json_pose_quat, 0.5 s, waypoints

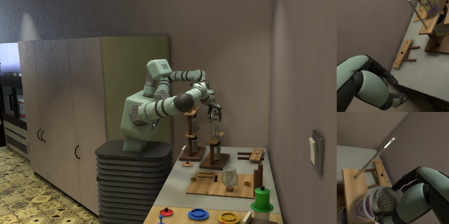R 474 -33 257, 0 0 -100, 86 50 0, 28, tips 13 12 104, 13 67 105, 6 38 53. L 411 318 286, 0 0 -100, -83 55 0, 9, tips 13 -24 105, 13 -55 105, 5 -36 62. Base. Camera 626 -1990 697, -21 96 -20, 98 20 -3
{"right": {"position": [0.474, -0.033, 0.257], "rotation": [0.002, 0.498, 0.867, 0.002], "gripper": 0.028, "thumb": [0.013, 0.012, 0.104], "index": [0.013, 0.067, 0.105], "middle": [0.006, 0.038, 0.053]}, "left": {"position": [0.411, 0.318, 0.286], "rotation": [0.000, 0.472, -0.882, 0.001], "gripper": 0.009, "thumb": [0.013, -0.024, 0.105], "index": [0.013, -0.055, 0.105], "middle": [0.005, -0.036, 0.062]}, "base": [0.000, 0.000, 0.000]}

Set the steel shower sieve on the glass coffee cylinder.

{"right": {"position": [0.474, -0.031, 0.247], "gripper": 0.013, "thumb": [0.014, 0.021, 0.103], "index": [0.013, 0.058, 0.105], "middle": [0.006, 0.038, 0.052]}, "left": {"thumb": [0.013, -0.023, 0.105], "middle": [0.005, -0.036, 0.063]}}
